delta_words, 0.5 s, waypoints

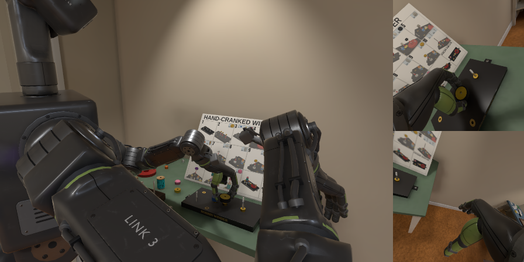R 215 297 439, -1 100 0, 84 1 54, 96, tips 15 -12 123, 21 106 124, 4 106 125, -13 107 122, -28 104 102. L 90 414 756, 2 100 -3, -90 1 -44, 33, tips 15 -22 124, 24 -71 125, 7 -69 125, -10 -41 58, -22 -40 52. Base. Camera 1264, 0 24 97, 100 1 0

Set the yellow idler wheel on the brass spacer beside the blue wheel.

R right 0 tipaway 0t500500500i500500500r500500500l500500500 L left 1 up 5 tipnear 3 tipright 4 close 15t501486497i499509498m499505498r500498498l500499499 B500500500
